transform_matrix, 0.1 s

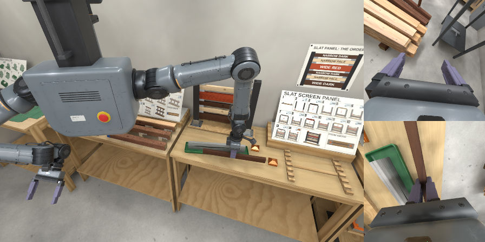R 71 -624 61, 1 0 -100, -96 29 -1, 15. L -190 273 131, -78 22 -59, 11 97 22, 94. Base. Camera -659 -335 840, 81 -1 -58, -4 -100 -4
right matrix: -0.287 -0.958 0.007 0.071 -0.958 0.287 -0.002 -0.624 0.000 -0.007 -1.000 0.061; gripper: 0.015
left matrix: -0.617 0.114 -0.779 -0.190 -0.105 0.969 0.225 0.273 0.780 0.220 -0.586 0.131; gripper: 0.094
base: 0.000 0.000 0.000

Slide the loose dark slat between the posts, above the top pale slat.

right matrix: -0.287 -0.958 0.004 0.083 -0.958 0.287 0.000 -0.624 -0.002 -0.004 -1.000 0.111; gripper: 0.000
left matrix: -0.617 0.114 -0.779 -0.190 -0.104 0.969 0.225 0.273 0.780 0.220 -0.586 0.131
